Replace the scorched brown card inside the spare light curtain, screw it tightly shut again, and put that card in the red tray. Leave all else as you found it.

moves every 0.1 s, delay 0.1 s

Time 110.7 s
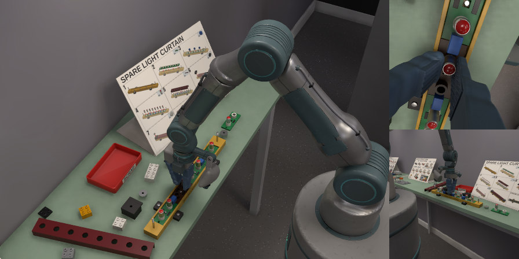C546 R490813493500600500587500450014e538668473

R501494499
R501487499
R501482499
R501481500
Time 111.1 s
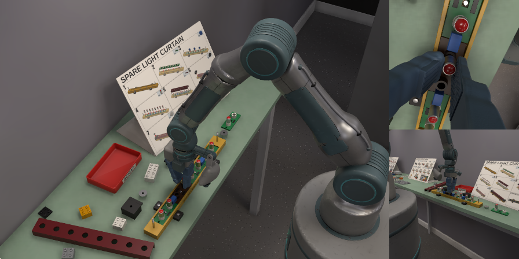C546 R490810493500600500587500450014e540666472

R501486500
R501492500
hold
R501499500
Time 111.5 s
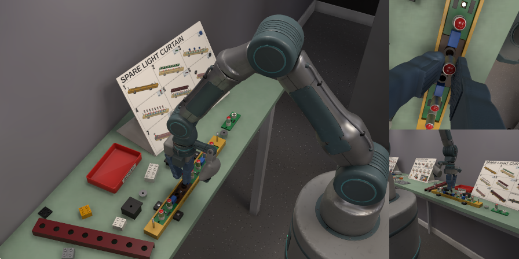C546 R490805493500600500587500450014e543663471

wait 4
R502499500
hold
hold
hold
R502485503
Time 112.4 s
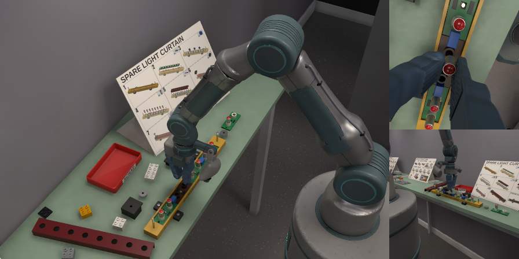C546 R490805493500600500587500450014e543663471

R506474509
R515476524
R523490539
R526498549499500499500
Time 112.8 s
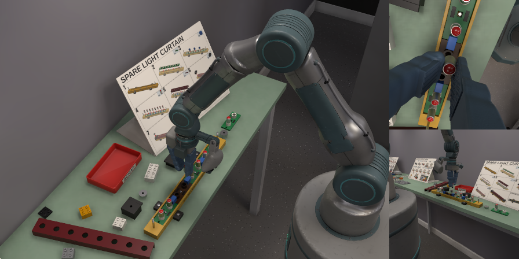C546 R493798497500600500587500451014e549659472

R527501550
R528501549
R528501549
R528501549501500499500
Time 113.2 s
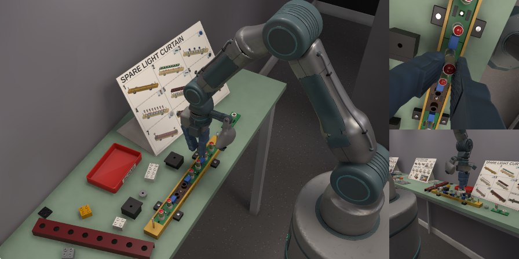C546 R505798520500600498587499451014e555661485

R527502549
R528502549
R528501549501499499500
R528501549
